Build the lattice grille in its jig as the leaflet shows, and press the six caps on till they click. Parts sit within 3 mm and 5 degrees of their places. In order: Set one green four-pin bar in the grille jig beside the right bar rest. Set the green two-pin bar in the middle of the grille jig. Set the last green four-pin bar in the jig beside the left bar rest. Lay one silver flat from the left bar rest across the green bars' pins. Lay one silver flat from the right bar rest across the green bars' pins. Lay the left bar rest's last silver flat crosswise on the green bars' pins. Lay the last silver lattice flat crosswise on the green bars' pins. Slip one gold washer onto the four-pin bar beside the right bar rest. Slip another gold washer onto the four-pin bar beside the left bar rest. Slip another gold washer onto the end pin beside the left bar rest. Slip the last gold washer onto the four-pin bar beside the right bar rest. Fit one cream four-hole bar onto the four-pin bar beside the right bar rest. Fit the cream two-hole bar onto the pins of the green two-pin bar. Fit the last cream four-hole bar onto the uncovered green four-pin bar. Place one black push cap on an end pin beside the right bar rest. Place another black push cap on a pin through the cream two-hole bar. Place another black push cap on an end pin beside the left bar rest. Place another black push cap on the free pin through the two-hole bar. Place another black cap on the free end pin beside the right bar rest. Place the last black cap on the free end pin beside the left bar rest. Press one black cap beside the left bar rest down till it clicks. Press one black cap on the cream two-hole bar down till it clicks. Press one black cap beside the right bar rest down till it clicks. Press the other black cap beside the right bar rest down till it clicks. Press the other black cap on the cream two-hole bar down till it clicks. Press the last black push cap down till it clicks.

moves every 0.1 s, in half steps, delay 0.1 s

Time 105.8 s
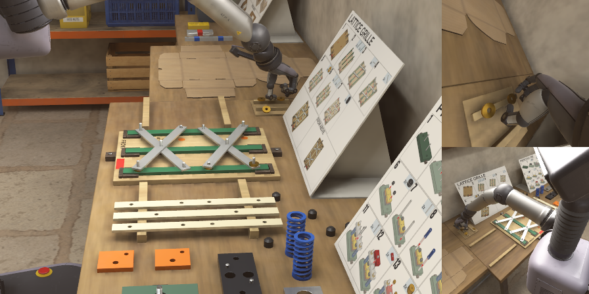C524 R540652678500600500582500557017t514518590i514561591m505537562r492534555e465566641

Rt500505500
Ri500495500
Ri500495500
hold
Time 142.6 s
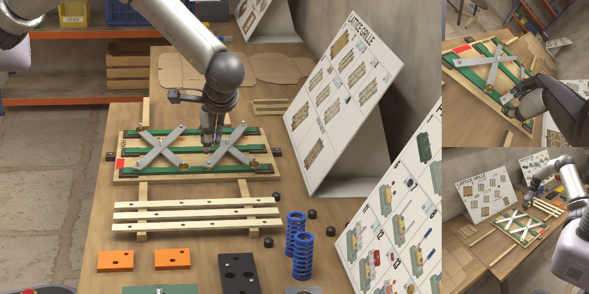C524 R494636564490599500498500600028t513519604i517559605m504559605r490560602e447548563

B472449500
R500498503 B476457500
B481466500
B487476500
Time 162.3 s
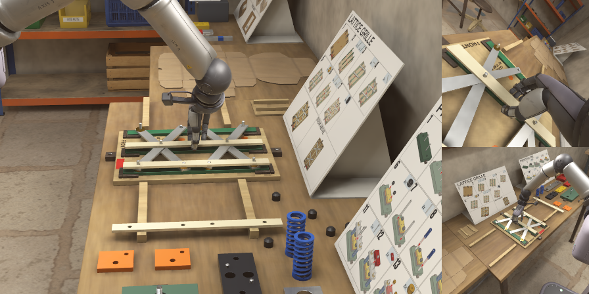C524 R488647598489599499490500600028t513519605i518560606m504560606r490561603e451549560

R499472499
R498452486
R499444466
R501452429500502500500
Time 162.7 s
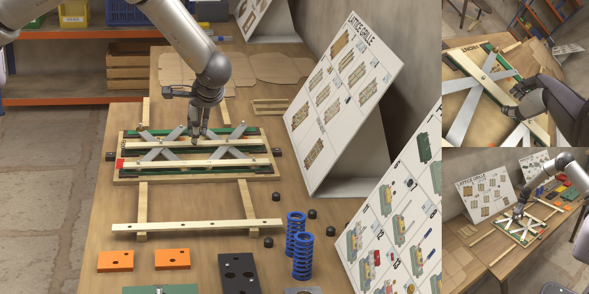C524 R488643596489599499490500600028t513519605i518559606m504560606r490561603e450546559

R504468397
R504484373500504500500e484494440
R506492363
R505496361
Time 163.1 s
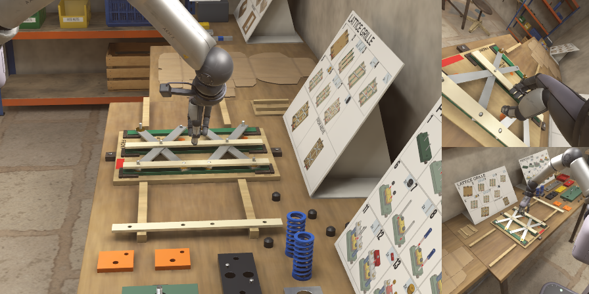C524 R488637580489599500492499600028t513519605i518559606m504560606r490561603e446543551

R504498360499504501500
R505498359
R505498359497504500500
R505498359499504499500e493530447
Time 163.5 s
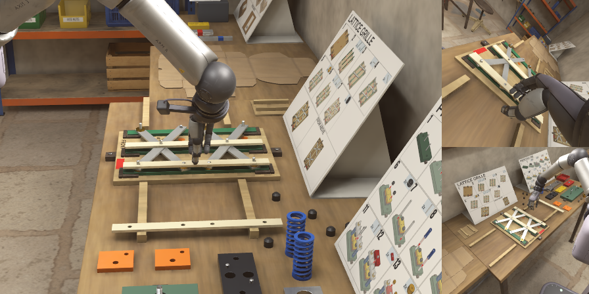C524 R490637556489599500494499600028t513519605i518559606m504560606r490561603e444545540

R504500360
R504500360500504500500
R505500364
R504502378
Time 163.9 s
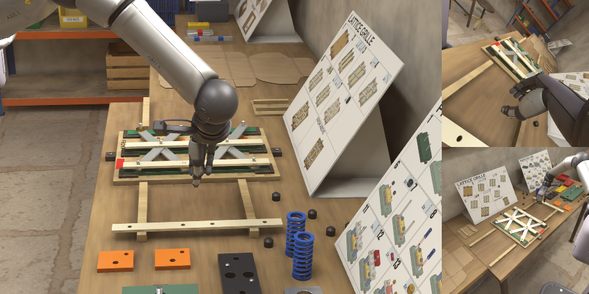C524 R491637530490599500496499600028t513519605i518559606m504560606r490561603e442553529

R503508404497502500500
R501516438497502500500
R499522469
R499518490
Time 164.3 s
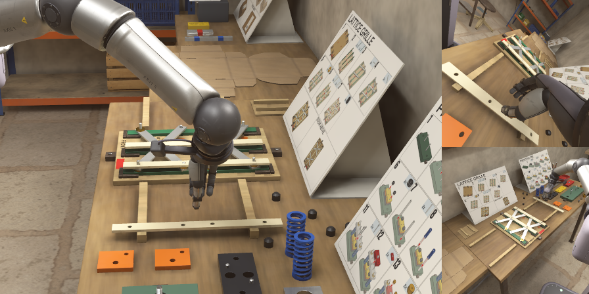C524 R491640516490599500497500600028t513519605i518559606m504560606r490561603e443561524

hold
hold
R499498501
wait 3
R499508501
R499520501
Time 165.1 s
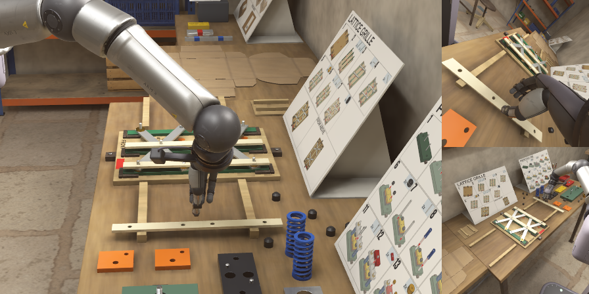C524 R491641516490599500497500600028t513519605i518559606m504560606r490561603e443562524

R499536501
R500546500
R499542501
R499532501
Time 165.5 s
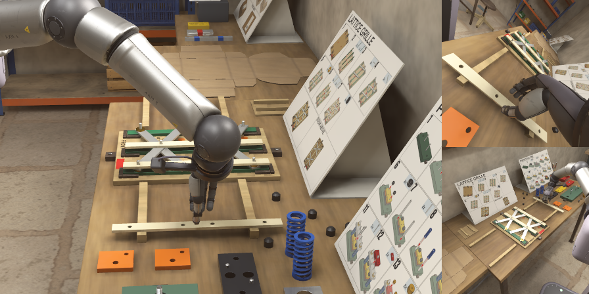C524 R491646516490599500497500600028t513519605i518559606m504560606r490561603e444565524

hold
hold
R499500501
R499500501t500505500i500494500m500495500r500495500
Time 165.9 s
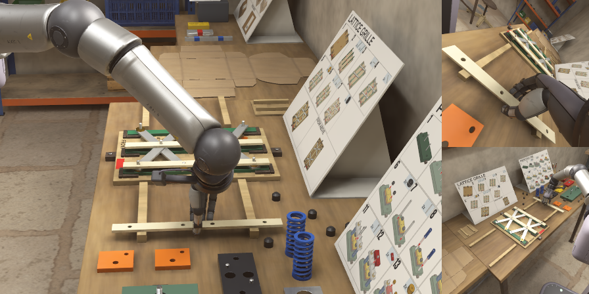C524 R491650516490599500497500600028t513519605i518559606m504560606r490561603e445568524

Rt500506500m500494500r500494500
Rt500506500i500493500m500494500r500494500
Rt500505500i500498500r500494500
Rt501507498i499495498m500498499r500498499
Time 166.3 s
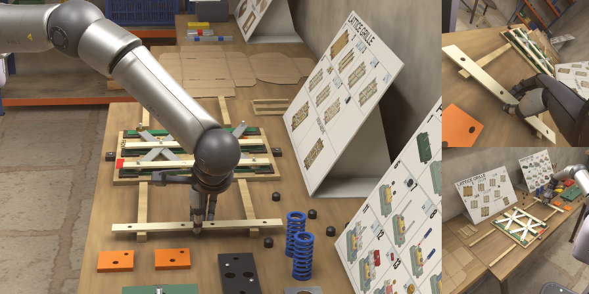C524 R491650516490599500497500600019t513522605i518554606m504555606r489555603e445569524

Rt501515495i499491497m500496498r500497499
Rt502521492i499488496m500495497r500496498
hold
Rt502521493i500488496m500494498
Rr501497499
hold
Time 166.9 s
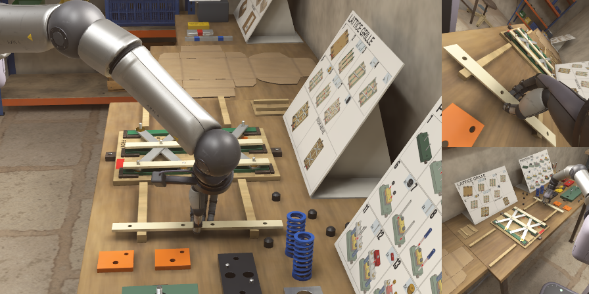C524 R491651516490599500497500600017t513524604i518553605m504554605r489554602e445569524

hold
R499484501
R498468504
R499444520
R495428542e489430515
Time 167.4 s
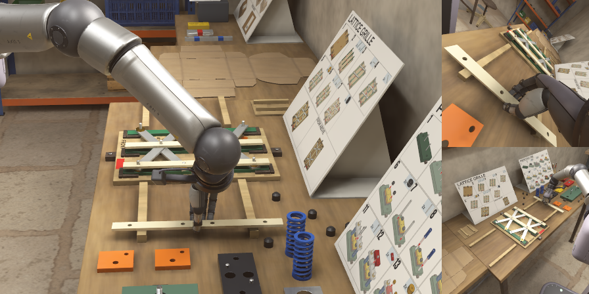C524 R491649516490599500497500600017t513524604i519553606m503554605r490554602e445567524

R493430576e488416529
R490446608500498500500e492418539
R488468631e496430547
R489484641e500444551
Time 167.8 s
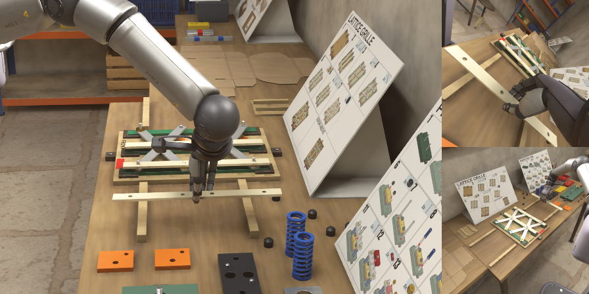C524 R491639526490599500497500600017t513524604i519553606m503554605r490554602e443555528

R489492644500498500500e505456554
R489496644e507464556
R488496645501496501500e508470557
R488496645e509476559
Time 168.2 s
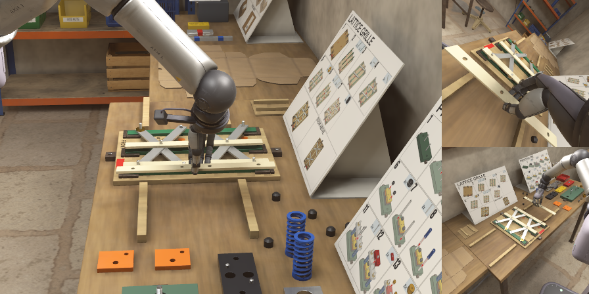C524 R490637550490599499496500600017t513524604i519553606m503554605r490554602e443546537

R488496645e511480563
R488498645500498500500
R488498645500498500500
R488496645
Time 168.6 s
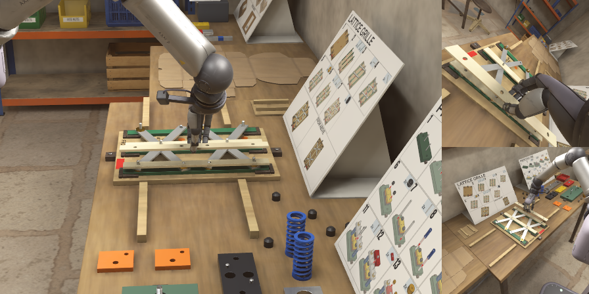C524 R488637574489599499494500600017t513524604i519553606m503554605r490554602e445542547

R488496645500498500500
R488496645e510502577
R489496644501496501500e510506583
R489498641e507512583
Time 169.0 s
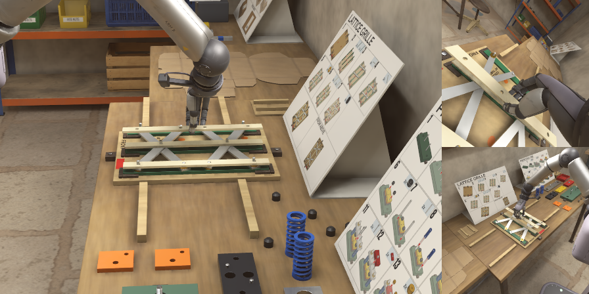C524 R487637597488599498493501600017t513524604i519553606m503554605r490554602e447542559

R489504623e506516573
R490512600
R492518563
R497522532
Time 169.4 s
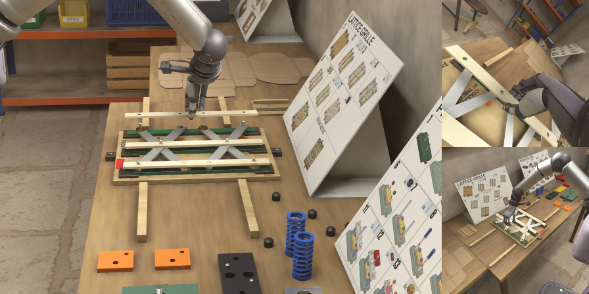C524 R485638619487599498492500600017t513524604i519553606m503554605r490554602e448544572

R497518511
hold
hold
hold
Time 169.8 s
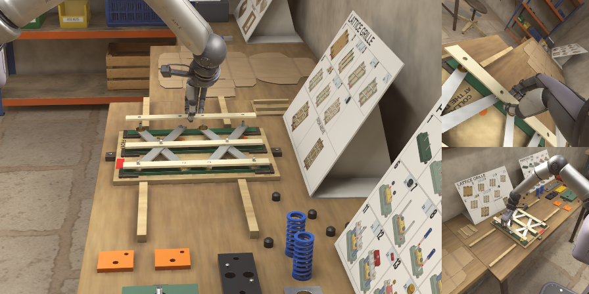C524 R485642623488599499492500600017t513524604i519553606m503554605r490554602e449547574

hold
hold
Rt500521493
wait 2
R500502500
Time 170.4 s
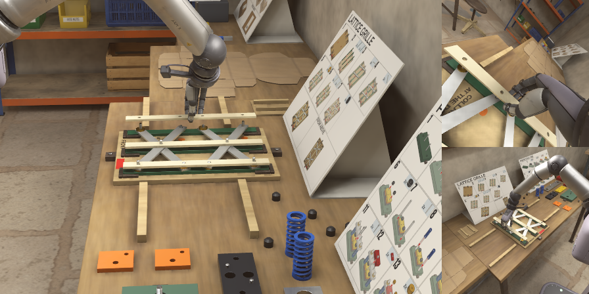C524 R485642623488599499492500600017t513524605i519553606m503554605r490554602e449547574

R501510501
R501514501
R501512501
R499508501
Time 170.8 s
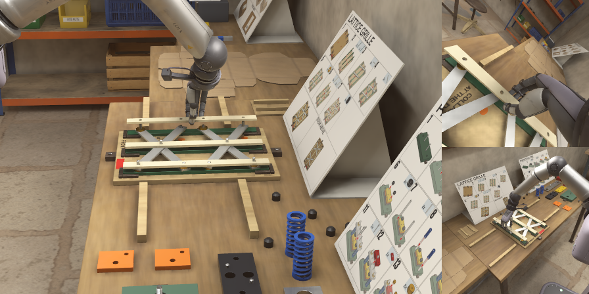C524 R486644623488599499492500600017t513524605i519553606m503554605r490554602e450548574

hold
R497500500
R497500500500502500500
hold
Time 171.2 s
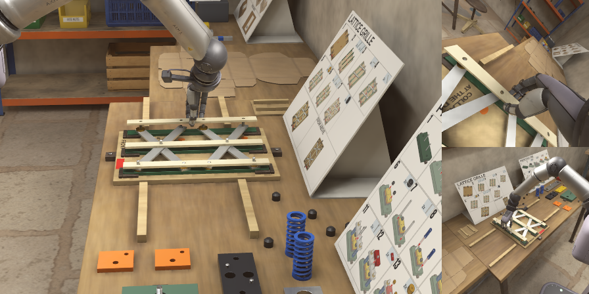C524 R486644623488599499492500600017t513524605i519553606m503554605r490554602e450549574

hold
hold
R497496500
R497492500
hold
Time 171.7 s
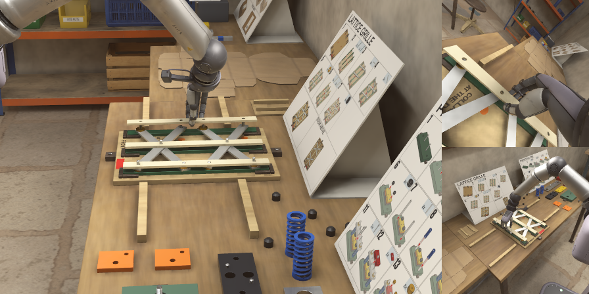C524 R486644623488599499493500600017t512524605i519553606m503554605r490554602e450549574

R499492501500502500500
hold
hold
R499500501499502499500
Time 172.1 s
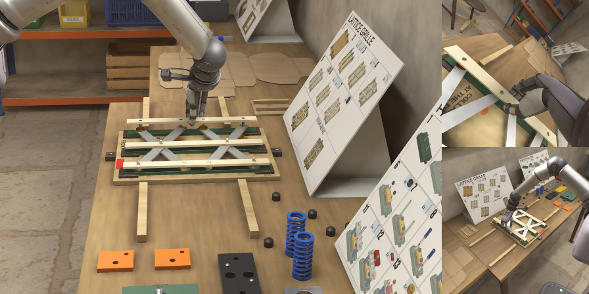C524 R486644623488599499493500600017t512524605i519553606m503554605r490554602e450548574

R499504501
R496506501
hold
hold
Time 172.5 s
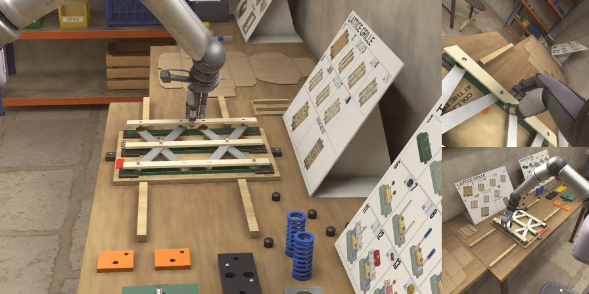C524 R485645623488599499494500600017t512524605i519553606m503554605r490554602e450549574

R499496501
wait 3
R499506501
R499514501t501516495i499490497m500496498r500498500
R499514501t500505499i499497499m500499500r500499500
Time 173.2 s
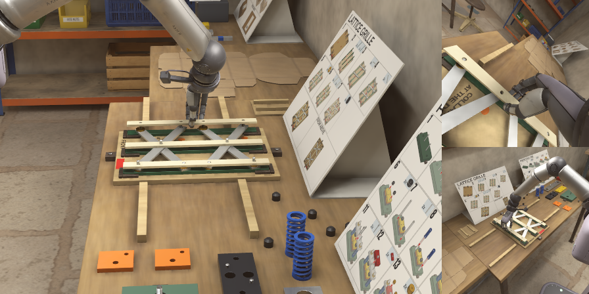C524 R486645623488599499494501600017t512524605i519553606m503554605r490554602e450549574

Rt500499500i500501500m500501500r500501500
Rt500498500i500502500m500502500r500502500
R497498500t500497500i501503500m500503500r500504500
Rt500496500i500504500m500504500r500505500
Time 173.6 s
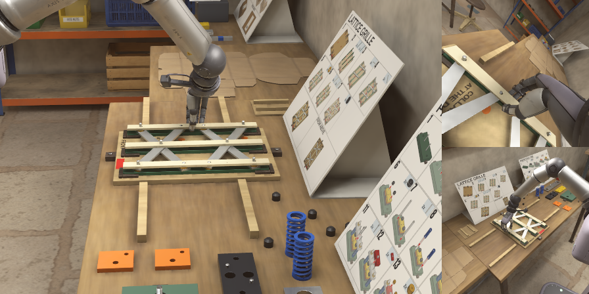C524 R486647623488599499494500600021t512521605i518555606m503556605r490556602e451550574

Ri500505500m500504500
Rt500499500i499503500
hold
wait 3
R499482501
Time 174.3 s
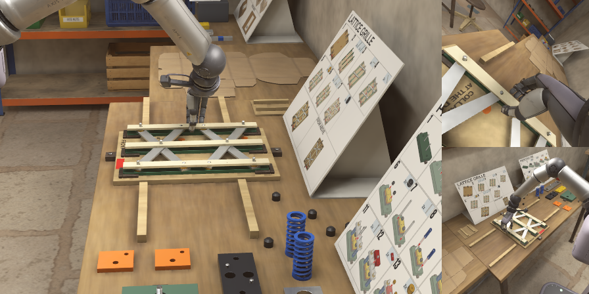C524 R486647623488599499494500600028t512519605i518560606m503560606r490560602e451550574

R499464501
R499446501
R499442501
R499456501
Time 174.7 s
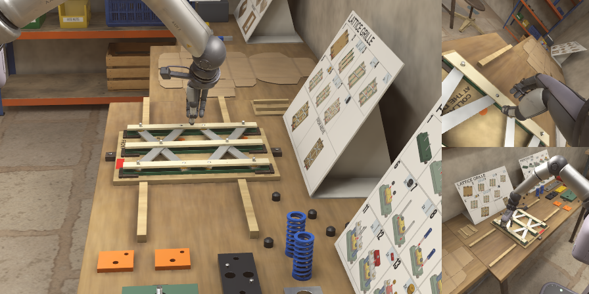C524 R486641623488599499494500600028t512519605i518560606m503560606r490560602e450547574

hold
hold
hold
hold
Rt500499500i500502500
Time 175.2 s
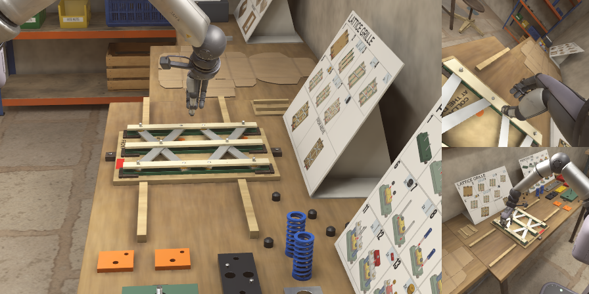C524 R486637623488599499494500600028t512519605i518560606m503560606r490560602e448544574

Rt500493501i500509502m500504501r500495498
R497498500t500483501i501519501m501514501r501481487
Rt500475499i502522499m501524500r502473469
Rt500477497i502520497m502524499r502480461
Rm501516498r501493468
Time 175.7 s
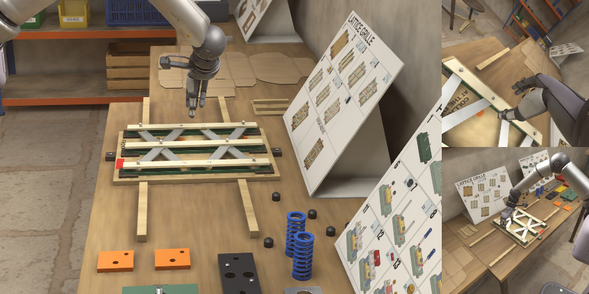C524 R486637623488599499494500600059t512504606i519577607m504573607r491541588e448544573

hold
hold
Rr500500498
hold
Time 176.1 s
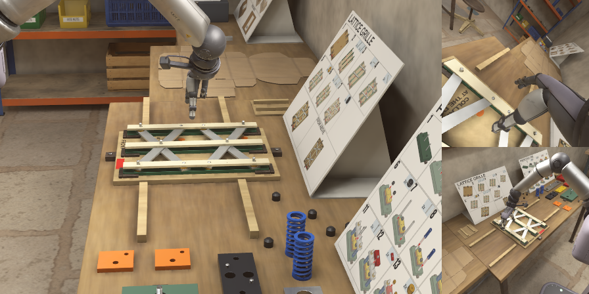C524 R486637623488599499494500600080t512489603i520589604m505589605r492534556e448544573

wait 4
R499486501t500506502i500498501m500496501e494492505
R499474499t500516501i500489501m500488500e490484504
R497468484501502499500t500516501i500488501m500487500e486476491
R494472463501504499500t500512500i500489500m500488500
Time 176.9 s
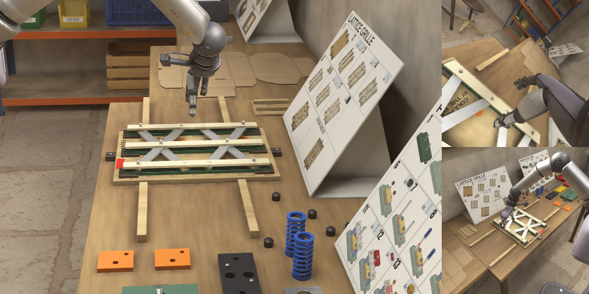C524 R486635622488599499494500600070t512499605i520582606m505581605r492534556e447543574

R494482436500506497500t500511500i500490500m500488500
R492490419500506497500t500514500i500489500m500488500
R493496426500506497500t500509500i500489500m500488500
R495498446i500489500m500495500
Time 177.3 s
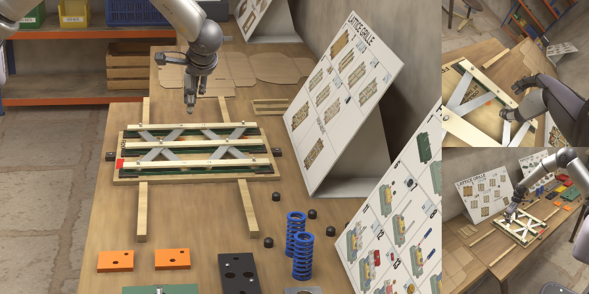C524 R485632612490599500497500600040t512514605i520568606m505567605r492534556e445539568

R496500471t500503500i500495500m500495500
Ri500495500m500496500
Rt500499500i500498500m500499500
R497498500t501505499i500495499m500497499r500500499
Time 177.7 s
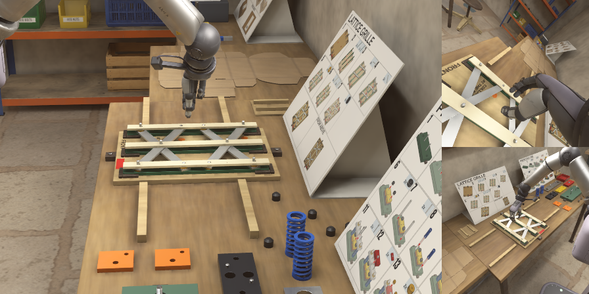C524 R485632607490600500499500600029t512518605i520560606m505560605r492534556e444537562

Rt500502500i500499500m500499500
Rt501506499i500497499m500497499
Rt500500501i500502500m500500501 B499498502
Rt500499500r500500501 B498492508
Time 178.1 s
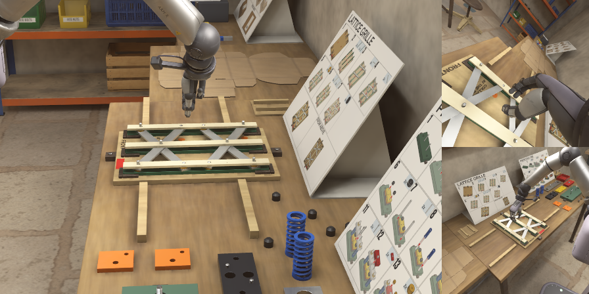C524 R484632607490600500498500600023t513522604i520557605m505558605r492534555e444537562

B496483518
B493473528
B491464537
B489457545
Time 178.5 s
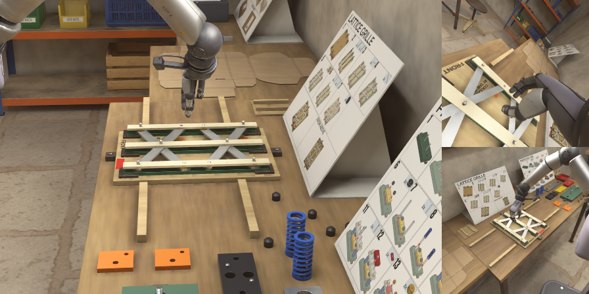C524 R484632606490599499492500600026t513520604i520559605m505559606r492534556e446537560

B488450553
B487443559
B486438565
B485434569
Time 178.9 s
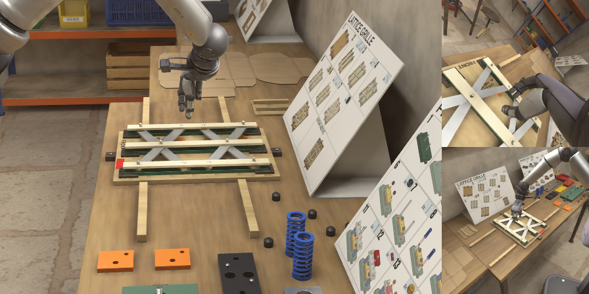C524 R484632603490600498477500597026t513520604i520559605m505559606r492534556e453537552

B485432571
B485430572
B485430573
B486431572
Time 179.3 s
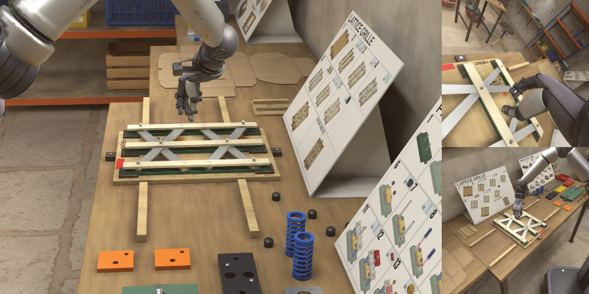C524 R484632600491600496457500590026t513520604i520559605m505559606r492534556e465537543

B486434569
B486438565
B487444560
B488450553
